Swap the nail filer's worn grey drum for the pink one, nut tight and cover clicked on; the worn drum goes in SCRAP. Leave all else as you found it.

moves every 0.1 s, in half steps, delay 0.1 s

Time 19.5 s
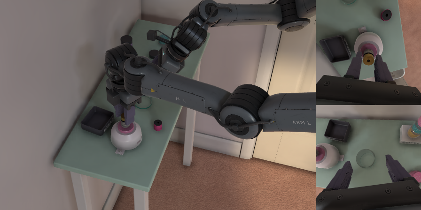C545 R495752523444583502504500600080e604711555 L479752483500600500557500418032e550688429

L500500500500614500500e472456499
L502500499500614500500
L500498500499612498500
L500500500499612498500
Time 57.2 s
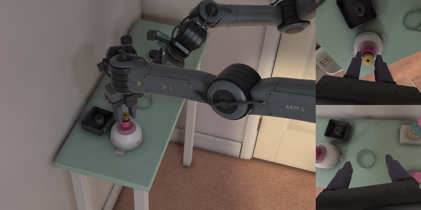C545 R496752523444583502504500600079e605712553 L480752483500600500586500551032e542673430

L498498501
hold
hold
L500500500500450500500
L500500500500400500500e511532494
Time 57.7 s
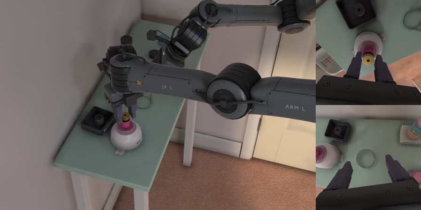C545 R495752523444583502504500600079e605712553 L480752483500600500586500551032e542673430

L501500502500384500500
L500500500500384500500
L500500500501384502500e525548498
L500502500498384501500
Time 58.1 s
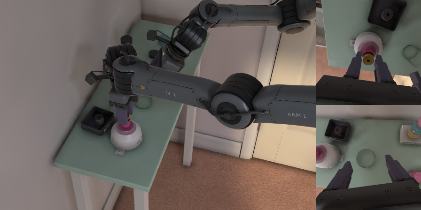C545 R495752523444583502504500600079e605712553 L479751483500600500521500598032e545681429

L501502502500384500500
L498498501500384500500
L499500498500386500500
L500500500498386501500
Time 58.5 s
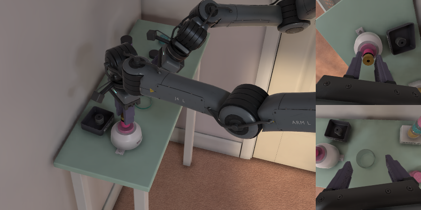C545 R495752523444583502504500600079e605712553 L479752483500600500436500577032e550688429

L503500501498384501500
L501500502500384500500
L500502500500386500500
L499500498498386501500e505486521
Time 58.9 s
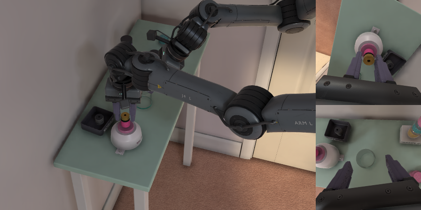C545 R495752523444583502504500600079e605712553 L480752483500600500400500498032e554691431

L500500500498384501500
L500500500500384500500e501486515
L500498500500386500500e499496504
L499500498500386500500e500500500
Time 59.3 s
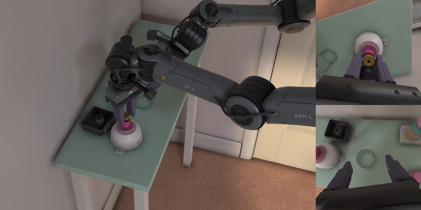C545 R495752523444583502504500600079e605712553 L480752483500600500439500421032e554688435

L500500500500384500500e500500500
L500500500500384500500e500500500
L500500500500384500500e499502498
L500500500500384500500e499502498
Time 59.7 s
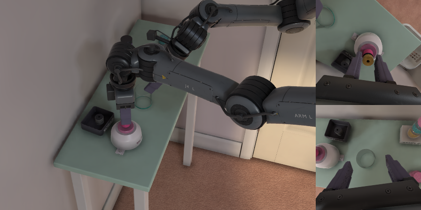C545 R495752523444583502504500600079e605712553 L480752483500600500523500403032e554688436

L499502498500384500500e498500501
L500500500500384500500e498500501
L501498502500384500500e500500500
L500500500500384500500e500500500
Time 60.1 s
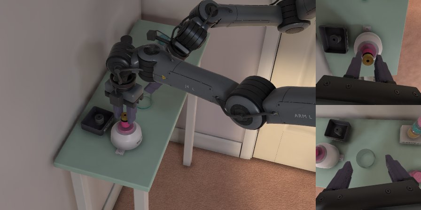C545 R495752523444583502504500600079e605712553 L480752483500600500590500457032e554688436

L500502500500384500500e499502498
L500500500500390500468e500500500
L499500498500426500500
L500500500500464500500e500500500
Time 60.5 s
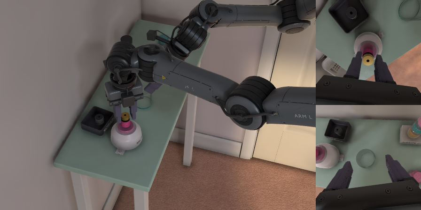C545 R495752523444583502504500600079e605712553 L480752483500600500591500542032e554688436

L500500500500486500500
L500500500500504500500
L500500500500548500500
L500500500500590500500
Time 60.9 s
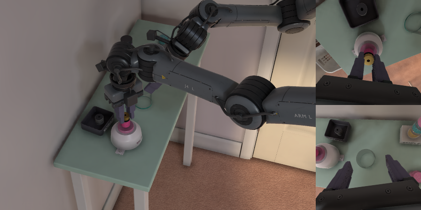C545 R495752523444583502504500600079e605712553 L479752483500600500584500555022e554688435

L500500500500606500500
L501500502500610500500
L501500502500610500500
L501500502500610500500
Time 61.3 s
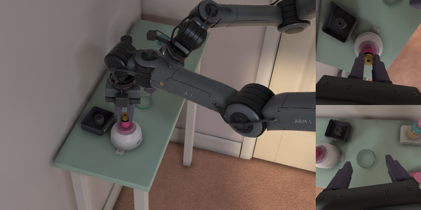C545 R495752523444583502504500600079e605712553 L479752483500600500598500482022e554691432

L503500501500608500500e483490487
L502500499500608500500
L502500499500610500500
L503500501500610500500
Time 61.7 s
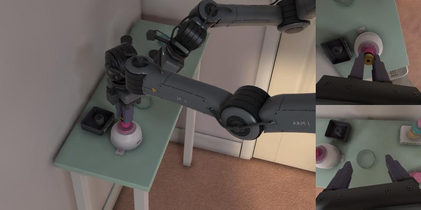C545 R495752523444583502504500600079e605712553 L479752483500600500552500414022e551689429

L503500501500608500500
L502500499500608500500
L502500499500608500500
L502500499498608501500
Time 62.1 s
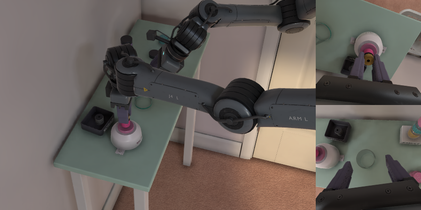C545 R495752523444583502504500600079e605712553 L479752483500600501470500405022e546682428

L502500499498610501500
L502500499498608501500e491474505
L502500499498608501500e498490505
L501500497498610501500e500500500
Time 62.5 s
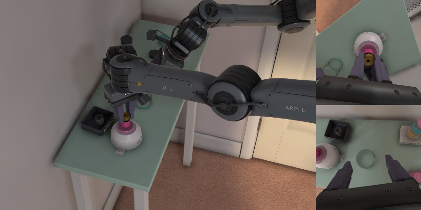C545 R495752523444583502504500600079e605712554 L479752483500600501409500459022e542674429

L501500497498608501500e500500500
L501500497498608501500e501500502
L501500497500608500500e500500500
L501500497500608500500e501506497
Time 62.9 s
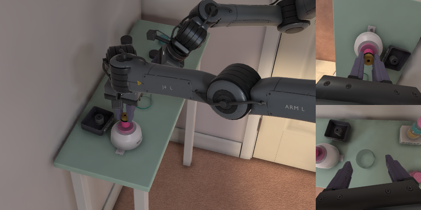C545 R495752523444583502504500600079e605712553 L479752483500600500409500541022e542674430

L499500498498610501500e502504499
L499500498500610500500e500502500
L499500498500608500500e499500498
L499500498501608502500e498496501
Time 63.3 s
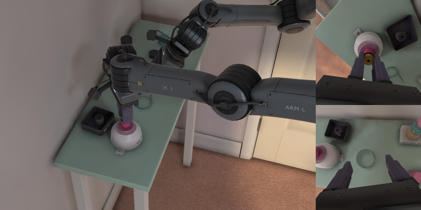C545 R495752523444583502504500600079e605712553 L480752483500600500470500595022e543674430

L500500500501608502500e499500498
L500500500500610500510e501504497
L500500500500610500500e501500502
L500500500500602500500
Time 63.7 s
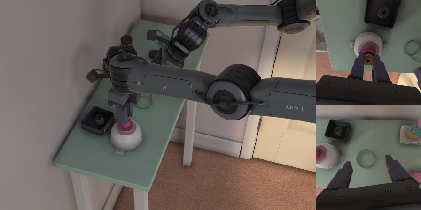C545 R495752523444583502504500600079e605712553 L480752483500600500552500586022e542674430

L500500500500562500500
hold
hold
hold
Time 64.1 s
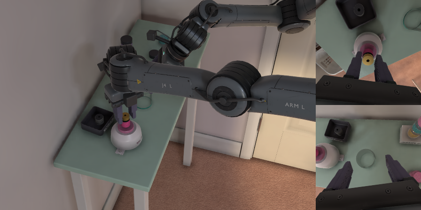C545 R495752523444583502504500600079e605712553 L480752483500600500586500551032e542672430

hold
hold
L500500500500454500500
L500500500500408500500e508528493
L500502500500392500500
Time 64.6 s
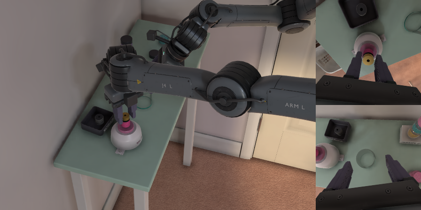C545 R495752523444583502504500600079e605712553 L480752483500600500578500563032e542673430

L500502500500392500500
L500500500500392500500
L500500500500390500500e523546498
L501500502500390500500
